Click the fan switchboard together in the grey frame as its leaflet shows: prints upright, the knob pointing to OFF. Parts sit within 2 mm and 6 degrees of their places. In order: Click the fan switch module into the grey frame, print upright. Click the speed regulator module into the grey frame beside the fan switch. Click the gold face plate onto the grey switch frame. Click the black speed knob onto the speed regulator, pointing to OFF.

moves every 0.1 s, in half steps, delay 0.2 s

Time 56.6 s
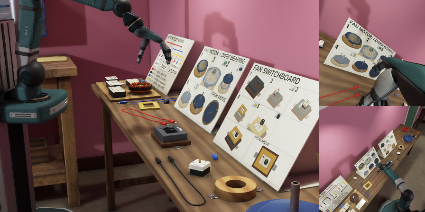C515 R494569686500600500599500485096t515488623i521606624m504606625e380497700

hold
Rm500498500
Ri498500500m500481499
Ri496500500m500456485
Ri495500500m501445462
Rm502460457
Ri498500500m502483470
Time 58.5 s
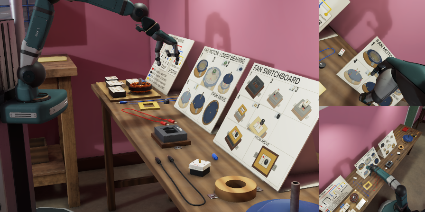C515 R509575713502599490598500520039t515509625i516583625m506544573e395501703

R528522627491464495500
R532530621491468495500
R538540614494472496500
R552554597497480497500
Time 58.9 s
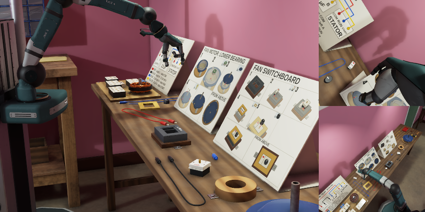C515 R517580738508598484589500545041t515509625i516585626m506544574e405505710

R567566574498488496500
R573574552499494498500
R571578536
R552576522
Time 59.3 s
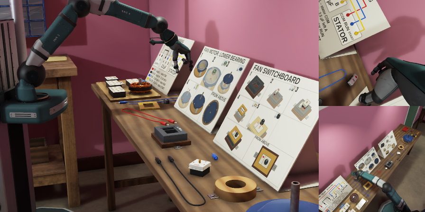C515 R530593759513597481581501559042t515508625i516585625m506544574e420516719

R528572510
R510550504
R503522501501500497500
hold
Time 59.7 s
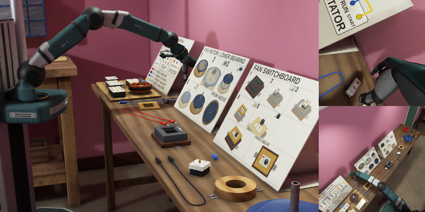C515 R539607763513597481580501559042t515508625i516585625m506544574e432529724

hold
R499502498
R494516496
R488530496503502501500
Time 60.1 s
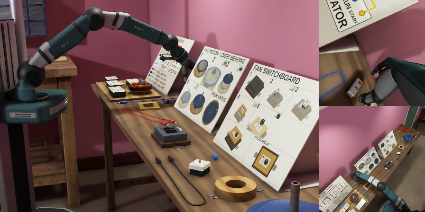C515 R540610763514597482580500560042t515508625i516585625m506544574e433530724

R488538496
R491538499501502502500
R494534500
R496524502
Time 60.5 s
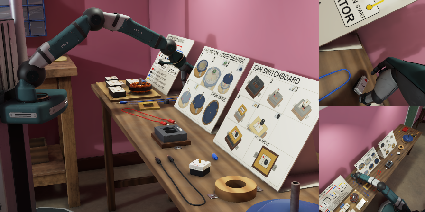C515 R538616763513598482581500559042t515508625i516585625m506544574e433530724

R498512501
hold
hold
hold
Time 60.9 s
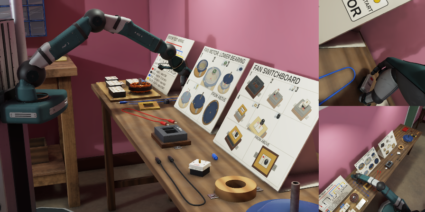C515 R537621763512598482581500558042t515508625i516585625m506544574e434532725

Rt500504500i500495500
hold
Rt500504500i500495500
Rt500504500i500495500
Ri500495500
Rt500503500i500495500
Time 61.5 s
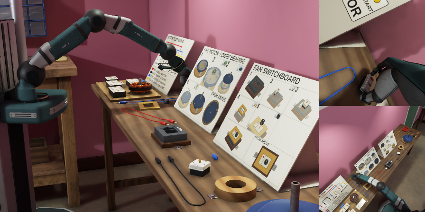C515 R537621763512598482581500558036t515511625i516581626m506544574e434532725

Rt500504500i499495500
Rt500504500i499495500
Rt500499500i500495500
Rt500504499
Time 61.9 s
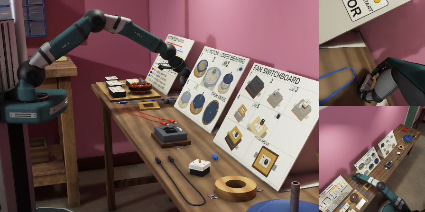C515 R537621763512598482581500558029t515515625i515574626m506544574e434532725

Rt500508499i501492498m500500497
Rt501510499i501492498
R500494500t501512499i501489498m500500497
R500482500t501513499i501488498m500500497
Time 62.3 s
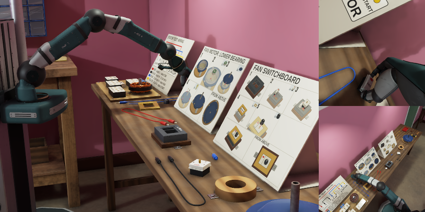C515 R537621763512598482581500558027t515516624i515572625m506544572e434532725

R490460497t501513498i501487497m500500497
R472432490t501514498i502486497m500500497
R446416483
R422412478500498500500i502486497m500500497
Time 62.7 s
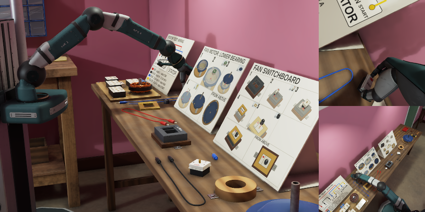C515 R536617763512598482581500558026t515517625i515572625m506544569e432529724

R405422493500494500500
R396436525500490500500m500500497
R398456556499484503500
R402476578499480503500
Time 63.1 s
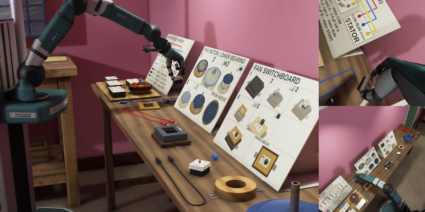C515 R521599760514598483580499560026t515517625i515572625m506544566e416513720

R403488591499476503500m500501498
R401492596499476503500
R401496592501476502500
R401496585501476502500
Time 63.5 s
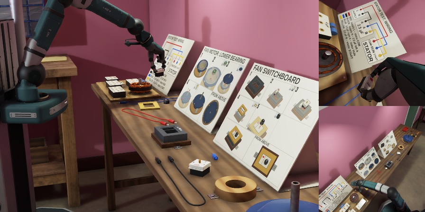C515 R497592777516598485569500572026t515517625i515572625m506544563e403506720

R406496572501478502500
R420496558501482502500
R442498543501488502500
R470500523501494502500
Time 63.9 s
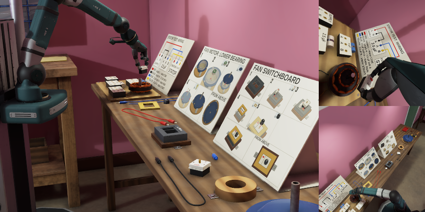C515 R480592791518598487558500582026t515517625i515572625m506545562e394503722

hold
hold
hold
hold
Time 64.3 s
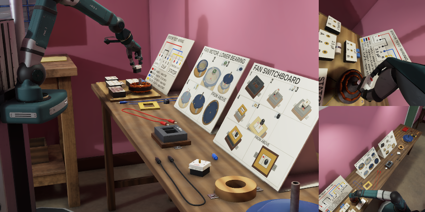C515 R473591796518598488553500585026t515517625i515572625m506545562e391502722

hold
R500492500e500492500
R500480500e500480500
R500466500e500466500
R500456500e500458500
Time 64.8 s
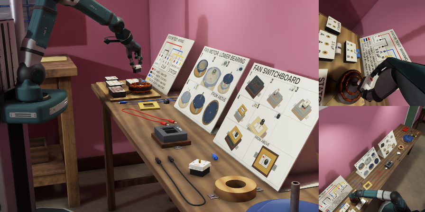C515 R472591796518598489553500585026t515517625i515572625m506545562e391502722

R500446500e497454497
R499448498e497456497
R499456498e499458498
R500460500e501460502
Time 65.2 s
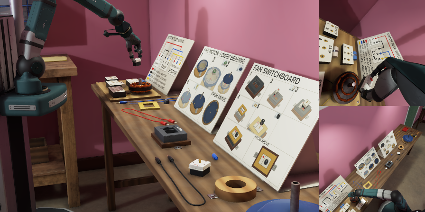C515 R472581797518598489553500585026t515517625i515572625m506545562e391493722

R500460500e501460502
R500460500e500460500
R500460500e500460500
R500460500e500460500
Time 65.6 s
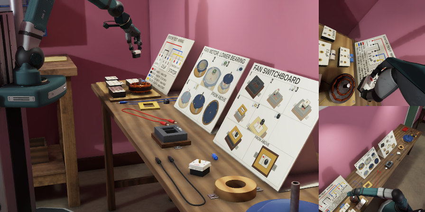C515 R472572797518598489553500585026t515517625i515572625m506545562e391484722

R500460500e500460500
R499460498e500460500
R499462498e500460500
R500468500e503460503
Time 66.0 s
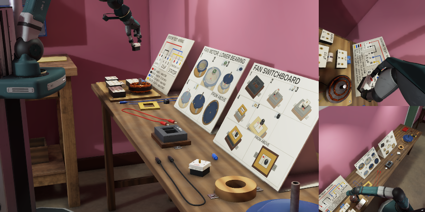C515 R472563797518598489553500585026t515517625i515572625m506545562e391475722

R500482500e504470505
hold
R502498499
hold
